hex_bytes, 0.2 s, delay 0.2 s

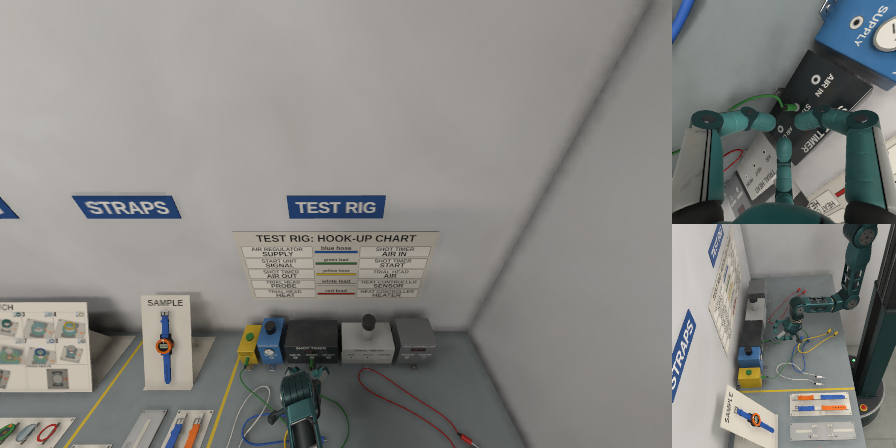R -86 790 329, 0 70 72, 0 -72 70, 26, tips 0 -20 137, 19 11 137, -20 11 137. Base. Head 0 33. Camera 1668, 0 55 84, 100 0 0

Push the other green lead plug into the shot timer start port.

800800800800800800DA78008AE863800800800800800800800800800800800
